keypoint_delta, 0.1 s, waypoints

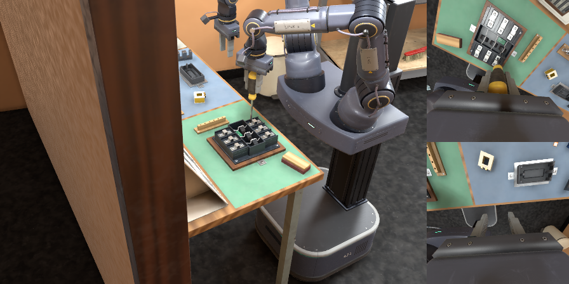R 46 887 1600, 0 100 0, -48 0 88, 45. L 126 852 1295, 0 100 0, -81 0 59, 29. Base. Camera 1915, 0 64 77, 100 0 0

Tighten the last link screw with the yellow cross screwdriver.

R500500500500501500500500501 L500503499534499490466499508 B500500500
